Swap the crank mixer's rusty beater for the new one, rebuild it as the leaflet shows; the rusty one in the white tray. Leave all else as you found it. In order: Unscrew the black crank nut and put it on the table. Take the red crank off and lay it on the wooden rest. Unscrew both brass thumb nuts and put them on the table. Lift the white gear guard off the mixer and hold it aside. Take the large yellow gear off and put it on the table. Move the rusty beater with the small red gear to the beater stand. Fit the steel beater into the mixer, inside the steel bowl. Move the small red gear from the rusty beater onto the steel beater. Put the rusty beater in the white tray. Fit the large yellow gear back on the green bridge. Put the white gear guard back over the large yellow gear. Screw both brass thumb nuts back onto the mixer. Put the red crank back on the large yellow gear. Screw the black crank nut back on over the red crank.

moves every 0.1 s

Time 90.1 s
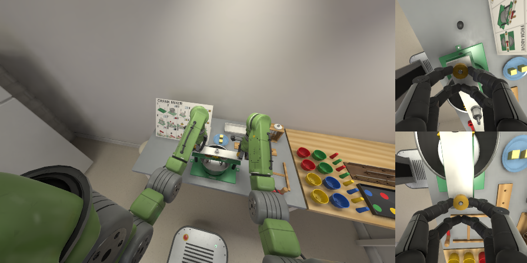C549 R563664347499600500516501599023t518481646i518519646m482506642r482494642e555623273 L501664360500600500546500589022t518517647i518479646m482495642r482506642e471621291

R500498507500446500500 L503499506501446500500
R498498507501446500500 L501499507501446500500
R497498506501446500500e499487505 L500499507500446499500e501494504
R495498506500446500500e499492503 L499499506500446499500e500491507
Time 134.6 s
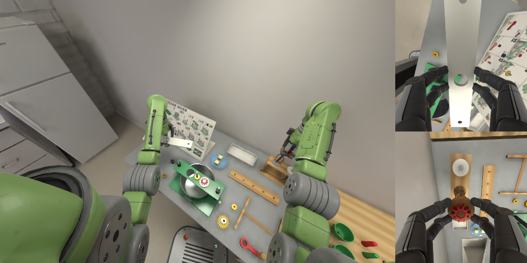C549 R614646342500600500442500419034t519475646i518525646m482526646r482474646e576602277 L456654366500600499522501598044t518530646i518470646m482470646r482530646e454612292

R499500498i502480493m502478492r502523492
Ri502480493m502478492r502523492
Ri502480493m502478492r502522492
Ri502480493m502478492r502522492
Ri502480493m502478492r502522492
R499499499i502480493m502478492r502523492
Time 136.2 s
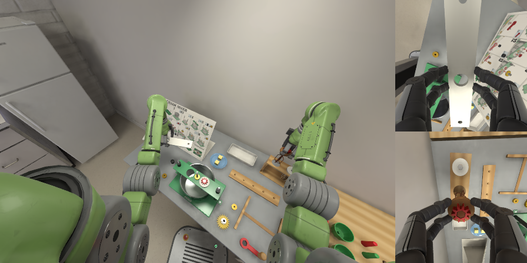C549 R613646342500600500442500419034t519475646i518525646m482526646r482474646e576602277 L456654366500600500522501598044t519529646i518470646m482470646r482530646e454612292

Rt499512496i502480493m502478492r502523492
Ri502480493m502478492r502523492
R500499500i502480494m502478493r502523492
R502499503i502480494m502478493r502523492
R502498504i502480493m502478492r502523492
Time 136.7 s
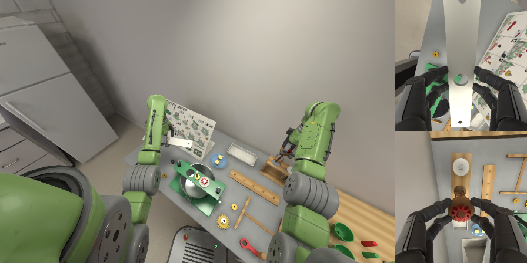C549 R614646343500600500442500419034t519475646i518525646m482526646r482474646e576602277 L456654366500600500522500598044t519529646i518470646m482470646r482530646e454612292

R501498502i502480493m502478492r502523492
Ri502480493m502478492r502523492
Ri502480493m502478492r502523492
Ri502480493m502478492r502523492
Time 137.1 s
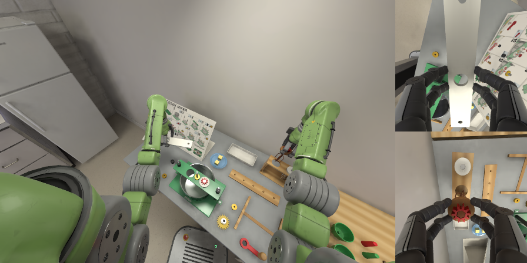C549 R614646344500600500442500419034t519475646i518525646m482526646r482474646e577601278 L456654366500600500522501598044t519529646i518470646m482470646r482530646e454612291

Ri502480493m502478492r502523492
Ri502480493m502478492r502523492
Ri502480493m502478492r502523492
Ri502480493m502478492r502523492
Ri502480493m502478492r502523491
Ri502480493m502478492r502523491
Ri502480493m502478492r502523492
Ri502480493m502478492r502523492
Ri502480493m502478492r502523492
R499501499i502480493m502478492r502523492
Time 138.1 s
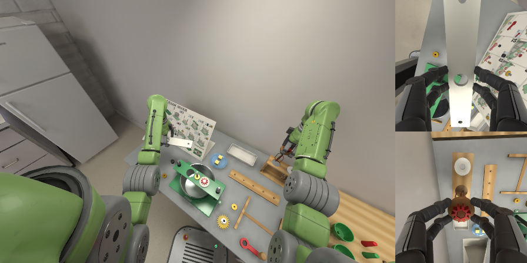C549 R614646344500600500442500419034t519475646i518525646m482526646r482474646e577601278 L456654366500600500522501598044t519529646i518470646m482470646r482530646e454612292

R498503500i502480493m502478492r502523492
R498504500i502480493m502478492r502523492
R499504499i502480493m502478492r502523492
R499505498i502480493m502478492r502523492
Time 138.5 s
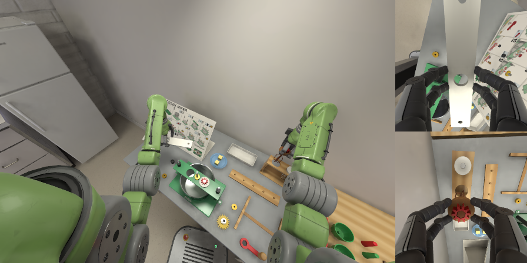C549 R614648344500600500442500419034t519475646i518525646m482526646r482474646e576603278 L456654366500600500522501598044t519529646i518470646m482470646r482530646e454612292

R499505498i502480493m502478492r502523492
R499504499i502480493m502478492r502523492
R500504499t499512497i502480493m502478492r502523492
R500504499i502480493m502478492r502523492
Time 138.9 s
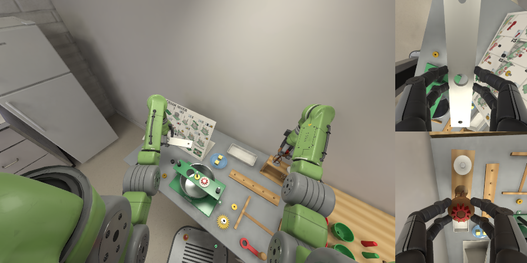C549 R614651344500600500442500419034t518475646i518525646m482526646r482474646e576604278 L456654366500600500522501598044t519529646i518470646m482470646r482530646e454612292

R500504499i502480493m502478492r502523492
R499503499i502480493m502478492r502523492
Ri502480493m502478492r502523492
R499499498i502480493m502478492r502523492
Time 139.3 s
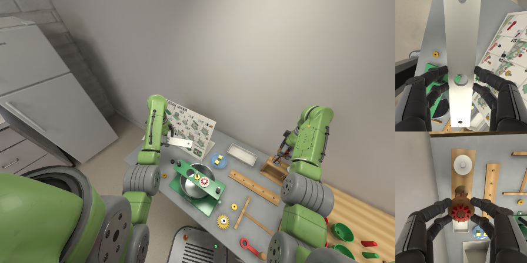C549 R614652344500600500442500419034t518475646i518525646m482526646r482474646e576605278 L456654366500600500522501598044t519529646i518470646m482470646r482530646e454612292

Ri502480493m502478492r502523492
Ri502480493m502478492r502523492
R499506499i502480493m502478492r502523492
R499515499i502480493m502478492r502523492
R500524499i502480493m502478492r502523491
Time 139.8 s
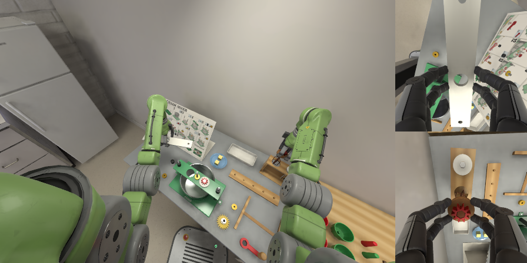C549 R614655344500600500442500419034t518475646i518525646m482526646r482474646e576607278 L456654366500600500522500598044t519529646i518470646m482470646r482530646e454612292

R500529499i502480494m502478493r502523492
R499530498i502480494m502478493r502523492
R499528498i502480494m502478493r502523492
R499522499i502480493m502478492r502523492
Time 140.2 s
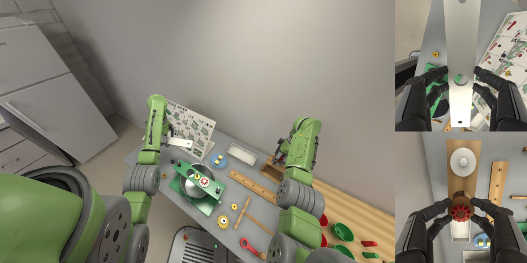C549 R614669344500600500442500419034t518475646i518525646m482526646r482474646e576614277 L456654366500600500522501598044t519529646i518470646m482470646r482530646e454612292

R499514499i502480493m502478492r502523492
R500506499i502480493m502478493r502523492
Rt499513496i502480493m502478493r502523492
Ri502480493m502478493r502523492
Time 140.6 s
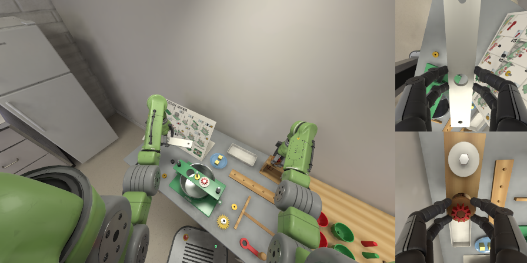C549 R614673344500600500442500419034t518475646i518525646m482526646r482474646e576616277 L456654366500600500522501598044t519529646i518470646m482470646r482530646e454612292

Ri502480493m502478493r502523492
Ri502480493m502478492r502523492
Ri502480493m502478492r502523492
Ri502480493m502478492r502523492
Ri502480493m502478493r502523492
Ri502480493m502478493r502523492
Ri502480493m502478493r502523492
Ri502480493m502478493r502523492
Ri502480493m502478492r502523492
R499500498i502480493m502478492r502523492
R500502497500500501500i502480493m502478493r502523492
R501504497i502480493m502478493r502523492
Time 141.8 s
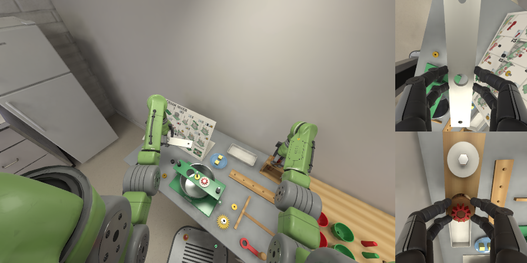C549 R614674344499600500442500419034t518475646i518525646m482526646r482474646e576617276 L456654366500600500522501598044t519529646i518470646m482470646r482530646e454612292

R500504498i502480493m502478493r502523492
R500503499i502480493m502478493r502523492
R499504499i502480493m502478493r502523492
R499505498i502480493m502478493r502523492
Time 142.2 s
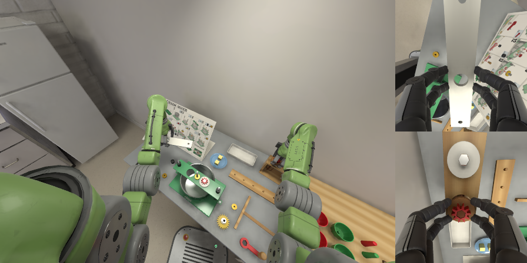C549 R614675344499600500442500419034t518475646i518525646m482526646r482474646e576617277 L456654366500600500522500598044t519529646i518470646m482470646r482530646e454612292

R500499499500500500500i502480493m502478493r502523492
Ri502480493m502478493r502523492
Ri502480493m502478493r502523492
Ri502480493m502478493r502523492
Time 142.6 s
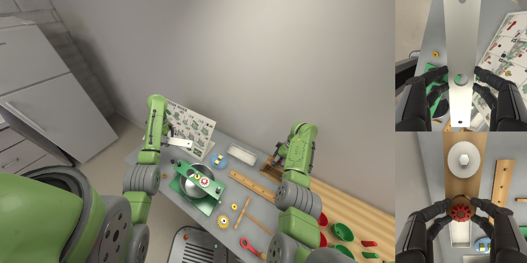C549 R614674344499600500442500419034t518475646i518525646m482526646r482474646e576617276 L456654366500600499522501598044t519529646i518470646m482470646r482530646e454612292

Ri502480493m502478493r502523492
Ri502480493m502478493r502523492
Ri502480493m502478493r502523492
R500501499i502480493m502478493r502523492
R500501500i502480493m502478493r502523492
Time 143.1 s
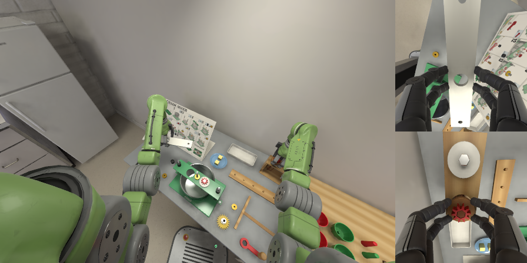C549 R614674344499600500442500419034t518475646i518525646m482526646r482474646e576617277 L456654366500600500522501598044t519529646i518470646m482470646r482530646e454612292

R499501500i502480493m502478493r502523492
Ri502480493m502478493r502523492
R498502499i502480493m502478493r502523492
Ri502480493m502478493r502523492
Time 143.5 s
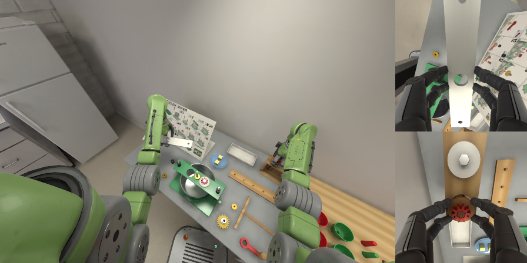C549 R614675344499600501442500419034t518475646i518525646m482526646r482474646e576617277 L456654366500600500522500598044t519529646i518470646m482470646r482530646e454612292

Ri502480493m502478493r502523492
R498502498i502480493m502478493r502523492
R498502497i502480493m502478493r502523492
Ri502480493m502478493r502523492
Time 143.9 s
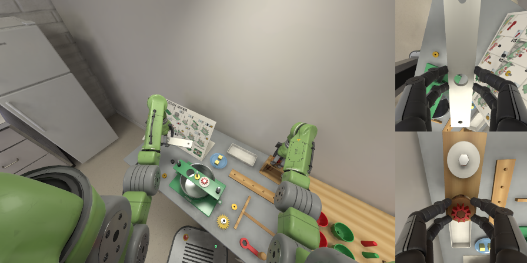C549 R614675344500600501442500419034t518475646i518525646m482526646r482474646e576617276 L456654366500600500522501598044t519529646i518470646m482470646r482530646e454612292

R499502497i502480493m502478493r502523492
R500502497i502480493m502478493r502523492
Ri502480493m502478493r502523492
R501502498i502480493m502478493r502523492
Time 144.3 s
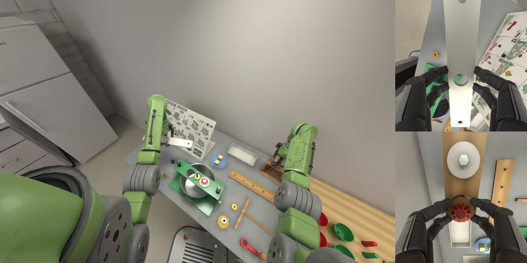C549 R614675344499600501442500419034t518475646i518525646m482526646r482474646e576617276 L456654366500600500522500598044t519529646i518470646m482470646r482530646e455612292

R501502499i502480493m502478493r502523492
Ri502480493m502478493r502523492
R500502500i502480493m502478493r502523492
Ri502480493m502478493r502523492
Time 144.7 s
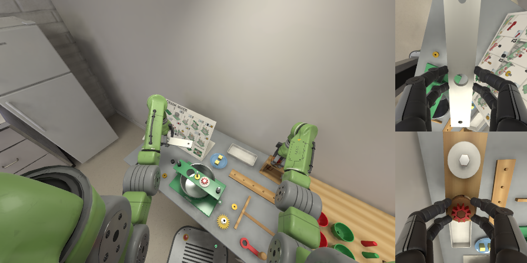C549 R615675344499600501442500419034t518475646i518525646m482526646r482474646e577617277 L456654366500600500522500598044t519529646i518470646m482470646r482530646e455612292

R499502499i502479493m502478493r502522492
R499502498i502479493m502478493r502522492
R499502498i502480493m502478493r502522492
Ri502480493m502478493r502522492
Ri502480493m502478493r502522493
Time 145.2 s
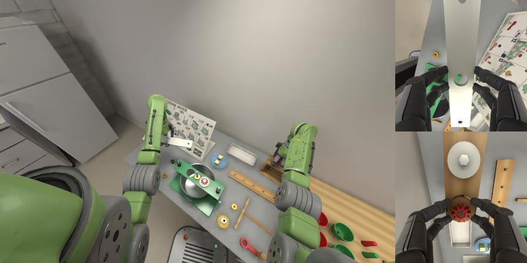C549 R614675344499600501442500419034t518475646i518525646m482526646r482474645e576617277 L456654366500600500522500598044t519529646i518470646m482470646r482530646e454612292

Ri502480493m502478493r502522493
Ri502480493m502478493r502522493
R499505499i502480493m502478493r502522493
R499507499i502480493m502478493r502522493
R500499499500500500500i502479493m502478493r502522493
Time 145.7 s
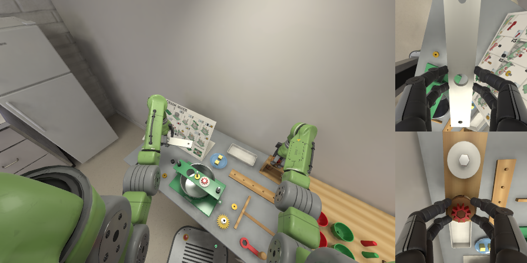C549 R614675344499600501442500419034t518475646i518525646m482526646r482474645e576617277 L456654366500600500522500598044t519529646i518470646m482470646r482530646e455612292

Ri502479493m502478493r502522493 Lt499479493m501531489r501469488
Ri502480493m502478493r502523492
R499500499i502480493m502478493r502522492
Ri502480493m502478493r502522492
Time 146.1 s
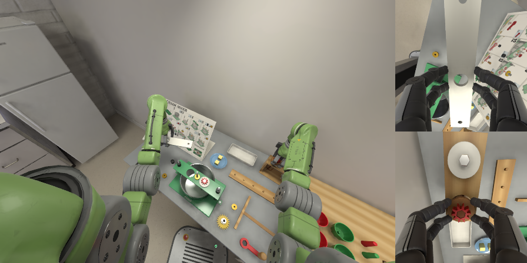C549 R614675344499600501442500419034t518475646i518525646m482526646r482474645e576617276 L456654366500600499522501598044t518530646i518470646m482470646r482530646e454612292

Ri502480493m502478493r502522493
Ri502480493m502478493r502522493
Ri502480493m502478493r502522493
R500499500499500500500i502480493m502478493r502522493
R500499501i502480493m502478493r502522493
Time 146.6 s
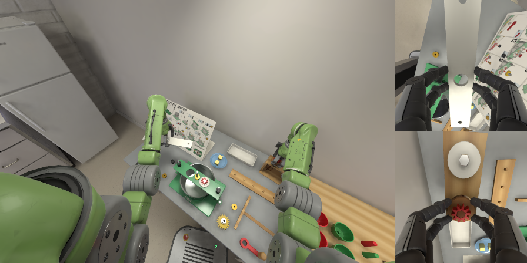C549 R614674344499600500442500419034t518475646i518525646m482526646r482474646e576617277 L456654366500600500522500598044t518530646i518470646m482470646r482530646e454612292

R499500501t500513496i502480493m502478493r502522493
R498500500i502479493m502478493r501523492
R497500499i502479493m501478493r501523492
R497500498i502479493m502478493r501523492
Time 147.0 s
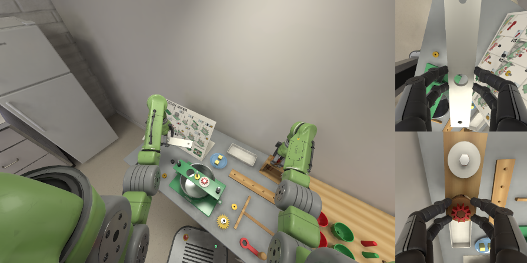C549 R614674344499600500442500419034t519475646i518525646m482526646r482474646e576617277 L456654366500600500522500598044t518530646i518470646m482470646r482530646e454612292

R497500497i502479493m502478493r502522493
R498500496i502480493m502478493r502522493
R499500496i502480493m502479493r502523493
R501500496i502480493m502479493r502523492
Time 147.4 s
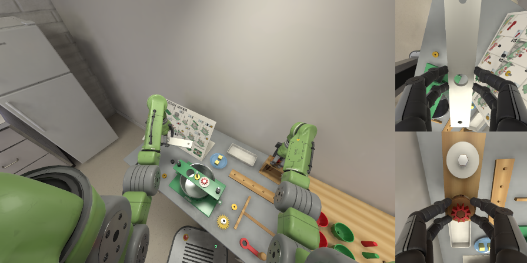C549 R613674343499600500442500419034t519475646i518525646m482526646r482474646e575617276 L456654366500600499522501598044t518530646i518470646m482470646r482530646e454612292

Ri502480493m502479493r502523492
R502500498t499513496i502480493m502479493r502523492
R503499500i502480493m502479493r502523492
Ri502480493m502479493r502523492
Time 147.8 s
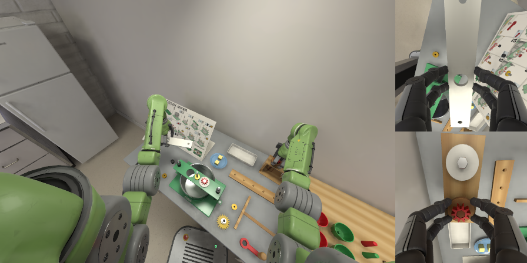C549 R614675343499600500442499419034t519475646i518525646m482526646r482474646e576617276 L456654366500600500522500598044t518530646i518470646m482470646r482530646e454612292

R501498501i502480493m502479493r502523492
R500498501i502480493m502478493r502523492
R499499501i502480493m502478493r502523492
R498499500i502480493m502479493r502523492
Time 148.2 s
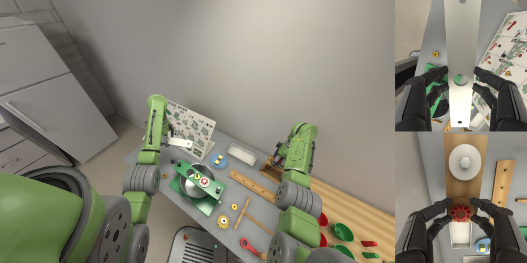C549 R615675344499600500442499419034t519475646i518525646m482526646r482474646e576617277 L456654366500600500522501598044t518530646i518470646m482470646r482530646e454612292

R497499498i502480493m502478493r502523492
Ri502480493m502478493r502523492
R499499498i502480493m502478493r502523492
Ri502480493m502478493r502523492
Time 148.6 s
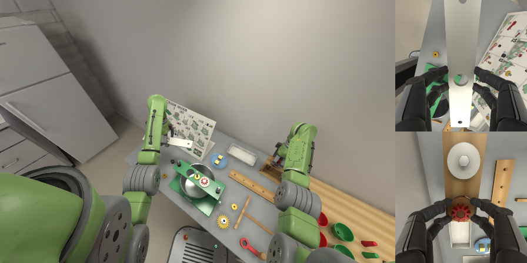C549 R614675344499600500442499419034t519475646i518525646m482526646r482474646e576617276 L456654366500600500522501598044t518530646i518470646m482470646r482530646e454612292

Ri502480493m502478493r502523492
Ri502480493m502478493r502523492
R499500498i502480493m502478493r502523492
R499503499i502480493m502478493r502523492
R500503499i502480493m502478493r502523492
R500502499i502480493m502478493r502523492
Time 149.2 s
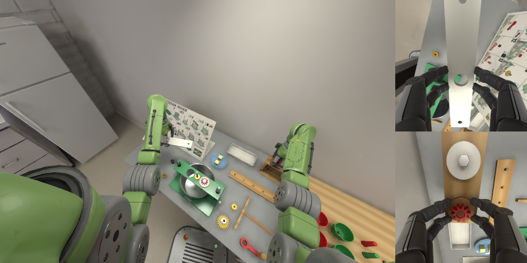C549 R614676344499600500442499419034t519475646i518525646m482526646r482474646e576618276 L456654366500600500522501598044t518530646i518470646m482470646r482530646e454612292

Ri502480493m502478493r502523492
Ri502480493m502478493r502523492
Ri502480493m502478493r502523492
Ri502480493m502478493r502523492
Rt499512496i502482494m502480494r502521493
R499499499t500505499i501491498m501491498r501510498
R499497499t500499500i500500501m500500501r500500501
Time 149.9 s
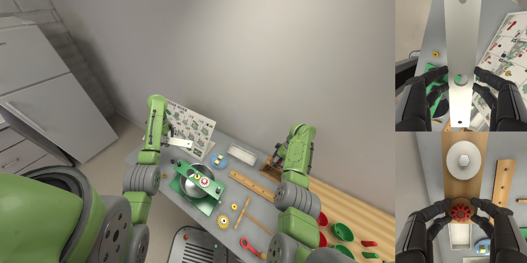C549 R614676344499600500442500419035t519475646i518525646m482526646r482473646e576618276 L456654366500600500522501598044t518530646i518470646m482470646r482530646e454612292

Rt500499500i500501500m500501500r500499500
Rt500499500i500501500m500501500r500499500
Rt500498500i500502499m500502499r500498499
Rt500496499i500503499m500503499r500497499
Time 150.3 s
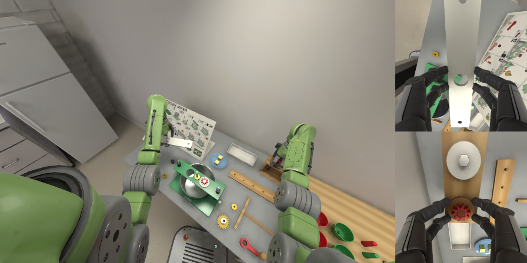C549 R614676344499600500442499419040t519472647i518528646m482529646r482471646e576618276 L456654366500600500522501598044t518530646i518470646m482470646r482530646e454612292

Rt500494500i500506500m500505500r500495500
Ri500504500m500503500r500497500
Rt499498501r500498501
R500492498i500501500m500501500
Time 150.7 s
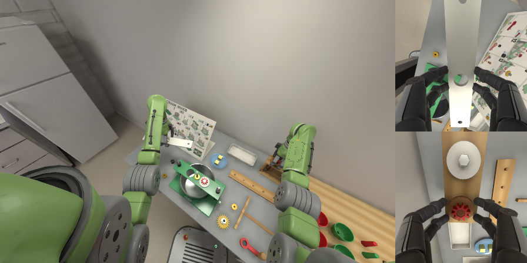C549 R614676344499600500442500419049t519467647i518532646m482532646r482468646e576618276 L456654366500600500522501598044t518530646i518470646m482470646r482530646e454612292

R501483498500502500500
R505480495500505500500
R510482490500509500500
R519490482500514500500
